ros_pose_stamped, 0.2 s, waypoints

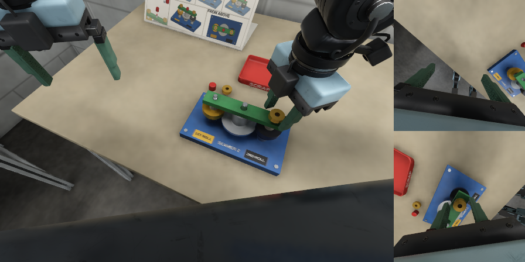R 388 -194 117, 0 0 -100, -98 -18 0, 47. L 469 165 185, 0 0 -100, 0 -100 0, 110. Camera 202 -8 405, 50 -6 -86, -13 -99 0
right_pose: {position: {x: 0.3877, y: -0.1943, z: 0.1171}, orientation: {x: 0.769, y: -0.639, z: 0.000, w: 0.003}}
right_gripper: {position: 0.0466}
left_pose: {position: {x: 0.4687, y: 0.1646, z: 0.1851}, orientation: {x: 1.000, y: 0.000, z: 0.000, w: 0.000}}
left_gripper: {position: 0.1100}

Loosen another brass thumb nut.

right_pose: {position: {x: 0.3878, y: -0.1942, z: 0.1175}, orientation: {x: 0.769, y: -0.639, z: 0.001, w: 0.005}}
left_pose: {position: {x: 0.4687, y: 0.1645, z: 0.1851}, orientation: {x: 1.000, y: 0.000, z: 0.000, w: 0.000}}
